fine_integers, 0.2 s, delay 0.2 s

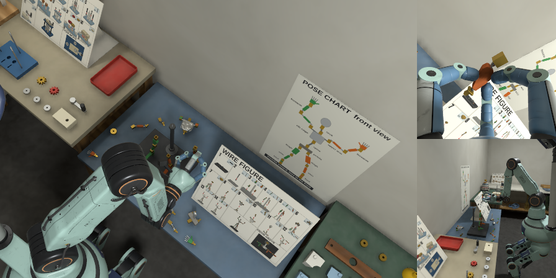R 466 -155 961, 100 5 -3, 5 -90 44, 18, tips 0 -21 132, 12 9 131, -12 8 131. Base. Camera -33 -398 2192, 41 18 -89, 57 -82 9
46561,-15486,96096,20043,5136,19738,1756,0,-2081,13201,1223,920,13059,-1209,750,13092,0,0,0

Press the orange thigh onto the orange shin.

46581,-15456,96106,20035,5136,19752,244,0,-760,12235,1239,-49,12771,-1230,-17,12843,218,2530,-115
